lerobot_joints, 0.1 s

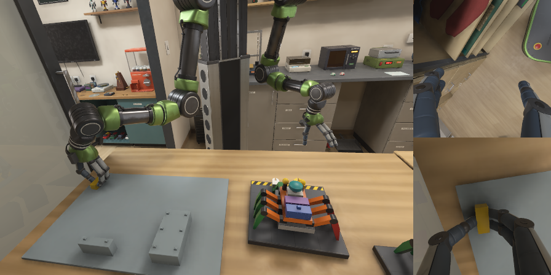R joints 72 10 95 -30 -84 -126, 181 -691 879, 3 5 -100, 62 78 6, 14, tips 0 -15 144, 12 16 146, -12 16 146. L joints 0 -25 117 0 -107 0, 330 220 799, 42 0 -91, -91 0 -42, 126, tips 0 75 145, 12 -74 147, -12 -74 147. Torso joints 672. Base. Camera 841 -559 1312, -80 35 -48, 44 89 -8
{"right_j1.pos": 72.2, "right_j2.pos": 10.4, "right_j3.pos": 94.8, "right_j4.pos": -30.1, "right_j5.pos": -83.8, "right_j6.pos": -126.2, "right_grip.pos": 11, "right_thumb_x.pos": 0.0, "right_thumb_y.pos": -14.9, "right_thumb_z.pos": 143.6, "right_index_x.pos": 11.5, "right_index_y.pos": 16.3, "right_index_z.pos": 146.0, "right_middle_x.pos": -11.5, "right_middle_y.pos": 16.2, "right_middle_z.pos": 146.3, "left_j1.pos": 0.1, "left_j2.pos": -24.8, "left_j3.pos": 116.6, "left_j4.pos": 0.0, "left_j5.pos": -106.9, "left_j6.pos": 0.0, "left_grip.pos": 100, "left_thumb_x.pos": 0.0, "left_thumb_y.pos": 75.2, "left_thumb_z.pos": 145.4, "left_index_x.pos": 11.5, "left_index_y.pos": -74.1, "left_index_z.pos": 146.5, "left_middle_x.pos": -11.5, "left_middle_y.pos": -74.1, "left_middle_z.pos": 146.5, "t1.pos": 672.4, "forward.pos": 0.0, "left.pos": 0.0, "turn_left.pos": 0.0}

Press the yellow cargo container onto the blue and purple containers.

{"right_j1.pos": 72.1, "right_j2.pos": 10.8, "right_j3.pos": 97.1, "right_j4.pos": -30.1, "right_j5.pos": -86.0, "right_j6.pos": -127.4, "right_grip.pos": 0, "right_thumb_x.pos": 0.0, "right_thumb_y.pos": 15.0, "right_thumb_z.pos": 125.7, "right_index_x.pos": 11.5, "right_index_y.pos": -10.2, "right_index_z.pos": 132.7, "right_middle_x.pos": -11.5, "right_middle_y.pos": -11.3, "right_middle_z.pos": 132.9, "left_j1.pos": 0.1, "left_j2.pos": -24.8, "left_j3.pos": 116.6, "left_j4.pos": 0.0, "left_j5.pos": -106.9, "left_j6.pos": 0.0, "left_grip.pos": 100, "left_thumb_x.pos": 0.0, "left_thumb_y.pos": 75.2, "left_thumb_z.pos": 145.4, "left_index_x.pos": 11.5, "left_index_y.pos": -74.1, "left_index_z.pos": 146.5, "left_middle_x.pos": -11.5, "left_middle_y.pos": -74.1, "left_middle_z.pos": 146.5, "t1.pos": 672.5, "forward.pos": -0.1, "left.pos": 0.0, "turn_left.pos": 0.0}
